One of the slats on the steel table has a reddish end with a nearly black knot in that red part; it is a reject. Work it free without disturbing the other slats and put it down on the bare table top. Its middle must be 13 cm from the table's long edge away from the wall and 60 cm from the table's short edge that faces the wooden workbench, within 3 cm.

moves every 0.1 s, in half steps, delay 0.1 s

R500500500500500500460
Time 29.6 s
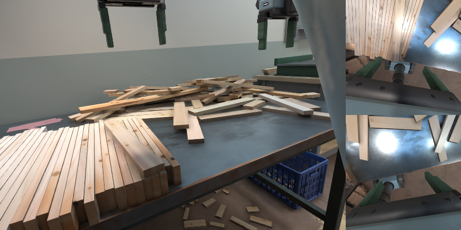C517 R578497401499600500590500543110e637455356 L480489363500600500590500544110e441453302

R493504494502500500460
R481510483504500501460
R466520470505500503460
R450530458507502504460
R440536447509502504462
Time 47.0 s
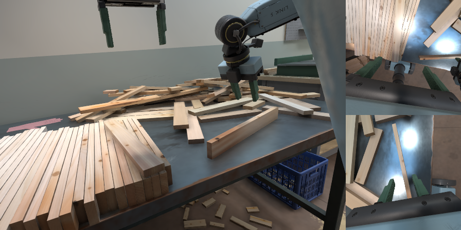C517 R555533396532591527565500424046e607460368 L480489363500600500590500544110e441453302

hold
hold
hold
hold
hold
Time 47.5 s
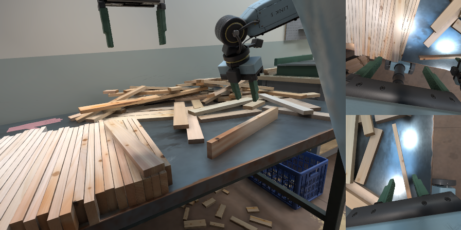C517 R555533396532591527565500424046e607460368 L480489363500600500590500544110e441453302

done
